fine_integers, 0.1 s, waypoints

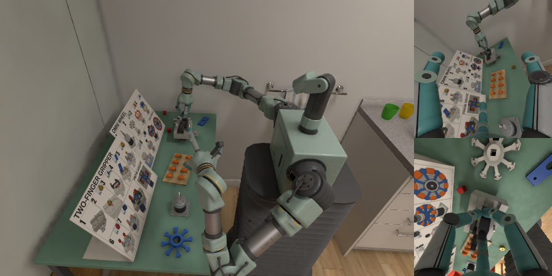R 554 -484 931, 16 6 -99, -96 23 -14, 10, tips 0 -11 146, 8 1 148, -17 9 149. L 416 33 1121, 23 -95 -23, -97 -20 -13, 142, tips 0 82 147, 71 -41 147, -71 -41 147. Base. Camera 360 703 1711, 3 -78 -62, -100 -6 3
55434,-48419,93057,-18567,23248,-738,967,0,-1076,14562,836,137,14769,-1713,883,14901,41628,3302,112090,15066,-13689,13257,14210,0,8200,14657,7110,-4104,14652,-7110,-4103,14653,0,0,0

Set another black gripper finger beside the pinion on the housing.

55403,-48443,92818,-18564,23229,-747,112,0,-987,14548,-277,-10,14250,-846,526,14644,41601,3401,112116,15051,-13687,13277,14210,0,8202,14656,7111,-4105,14652,-7111,-4104,14652,18,36,-10
